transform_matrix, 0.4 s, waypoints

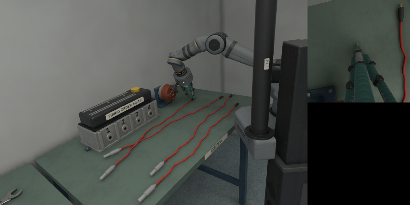R 569 319 34, 39 -29 -87, -20 -95 22, 25. Base. Camera -711 444 544, 92 8 -38, 4 -99 -13
matrix: 0.898 -0.200 0.392 0.569 -0.087 -0.954 -0.287 0.319 0.431 0.223 -0.874 0.034; gripper: 0.025
base: 0.000 0.000 0.000

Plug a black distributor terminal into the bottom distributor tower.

matrix: 0.901 -0.196 0.386 0.572 -0.083 -0.953 -0.291 0.316 0.425 0.230 -0.875 0.020
